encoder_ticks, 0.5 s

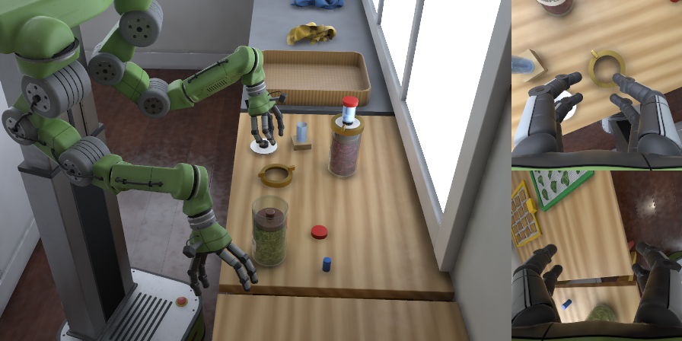R joints 8 -44 96 53 140 93 -34, 526 -317 122, 42 -27 -86, -90 -3 -43, 116, tips 18 -66 147, 18 66 147, -18 66 147, -18 -66 147. L joints 23 -42 75 86 59 -128 113, 438 287 124, 34 -10 -94, -10 -99 7, 44, tips 18 30 147, 18 -30 147, -18 -30 147, -18 30 147. Torso joints 752. Base. Camera 881 -1112 1111, -26 75 -61, 94 33 0
2144,1550,3144,2650,3639,3106,1657,116,18,-66,147,18,66,147,-18,66,147,-18,-66,147,2306,1573,2901,3028,2720,587,3332,44,18,30,147,18,-30,147,-18,-30,147,-18,30,147,752,0,0,2048

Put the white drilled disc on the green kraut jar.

2145,1551,3143,2649,3639,3105,1658,116,18,-66,147,18,66,147,-18,66,147,-18,-66,147,2493,1597,2721,3117,2631,760,3149,44,18,30,147,18,-30,147,-18,-30,147,-18,30,147,752,0,0,2048
